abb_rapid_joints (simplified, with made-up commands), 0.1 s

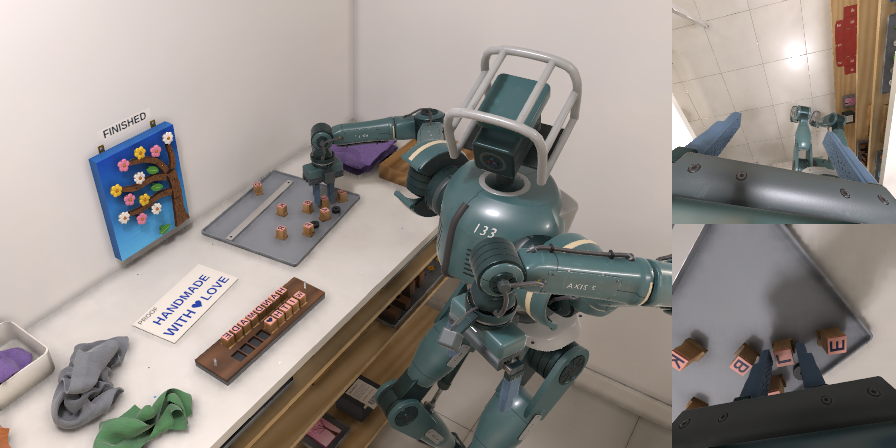R joints 99 131 -104 104 -98 85 64, 123 -625 835, 0 0 -100, -100 1 0, 33. L joints -9 129 32 98 131 -100 26, 369 348 1165, 0 0 -100, 0 -100 0, 110. Torso joints 332. Base. Camera 866 832 1927, -38 -71 -59, -88 48 -1
T_ROB_R: MoveAbsJ [99.4,131.0,-103.8,103.8,-97.6,85.2,64.3], v10, fine, tool0;
T_ROB_R: g_MoveTo 32.8;
T_ROB_L: MoveAbsJ [-9.3,129.0,31.9,97.6,131.5,-100.5,26.1], v10, fine, tool0;
T_ROB_L: g_MoveTo 110.0;
Set_torso [331.8];
Set_base [0.0,0.0,0.0];

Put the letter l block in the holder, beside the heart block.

T_ROB_R: MoveAbsJ [99.4,131.0,-104.1,103.7,-97.7,84.7,64.3], v30, fine, tool0;
Set_base [-0.2,0.0,0.0];
